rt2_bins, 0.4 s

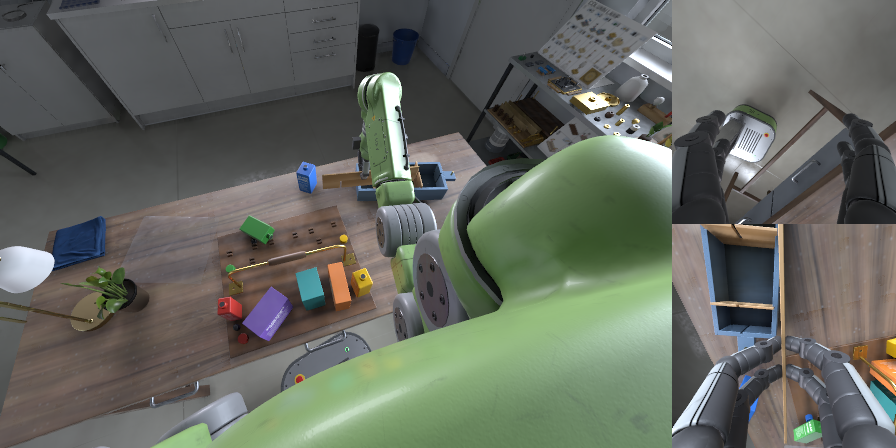R 496 -381 176, -1 -1 -100, -92 39 1, 0, tips 19 -7 146, 18 6 146, -18 6 145, -18 -7 145. L 64 597 124, 0 0 -100, 89 45 0, 126, tips 18 74 147, 18 -74 147, -18 -74 147, -18 74 147. Base. Head -30 60. Camera 90 -33 772, 43 -25 -87, -50 -87 0

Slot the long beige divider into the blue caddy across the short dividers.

0 135 55 120 127 129 118 255 128 128 128 128 128 128 128 128 128 128 128 128 128 128 128 128 128 128 0 128 128 128 128 128 128 128 128 128 128 128 128 128 128 128 128 128
